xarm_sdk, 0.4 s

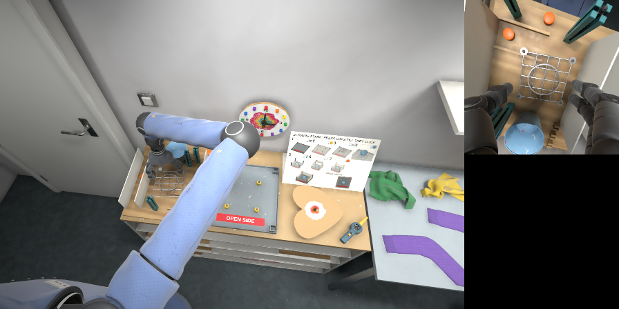R 711 -103 135, -9 0 -100, -22 98 2, 110, tips 0 -67 177, 15 65 178, -15 65 178. Base. Camera 131 -499 1312, 52 6 -85, 11 -99 0
arm.set_servo_cartesian([711.2, -102.9, 134.6, 179.0, -5.1, -167.4])
arm.set_gripper_position(612)
arm.move_thumb(0.0, -66.8, 177.0)
arm.move_index(15.2, 65.3, 178.2)
arm.move_middle(-15.2, 65.4, 178.3)
base.move(0.0, 0.0, 0.0)

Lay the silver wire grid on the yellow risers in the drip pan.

arm.set_servo_cartesian([714.5, -90.8, 82.3, 178.9, -5.2, -167.4])
arm.set_gripper_position(616)
arm.move_thumb(0.0, -67.1, 177.0)
arm.move_index(15.2, 65.7, 178.2)
arm.move_middle(-15.2, 65.8, 178.3)
